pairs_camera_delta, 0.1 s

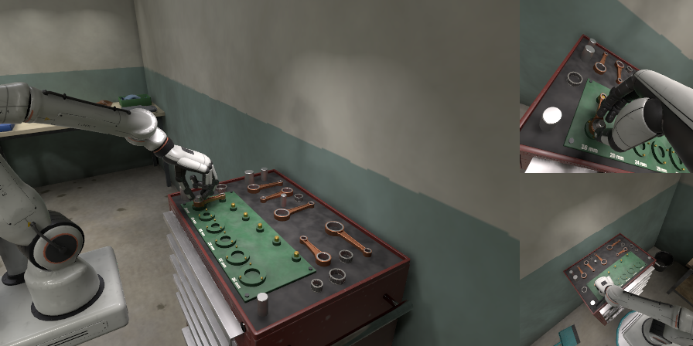R -207 68 1068, 3 89 45, 94 -18 28, 20, tips 21 46 177, 34 87 178, 9 87 178, -14 57 91, -30 56 82. Base. Camera 562, -1 -91 -41

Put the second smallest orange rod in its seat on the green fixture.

position x=+17 y=-9 z=-16 rotation rx=+0.0 ry=-0.2 rz=-0.1 grip=+7 thumb thumb_x=+0 thumb_y=-4 thumb_z=+0 index index_x=+0 index_y=+4 index_z=+0 middle middle_x=+0 middle_y=+4 middle_z=+0 ring ring_x=+0 ring_y=+0 ring_z=+2 little little_x=+1 little_y=+0 little_z=+2 | base forward=+0 left=+0 turn_left=+0.0
